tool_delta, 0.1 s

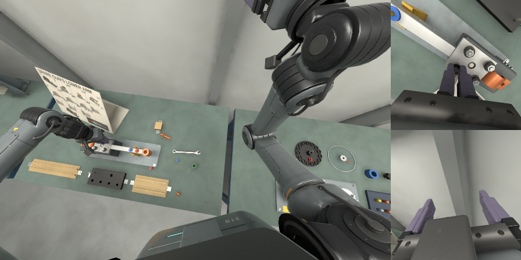R 154 158 369, -21 14 97, 98 0 21, 94. L -481 674 159, 0 100 0, -96 0 -27, 12. Base. Camera 827, 0 95 31, 100 0 0

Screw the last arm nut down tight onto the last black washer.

R500500500 L500500500500500557488 B500500500
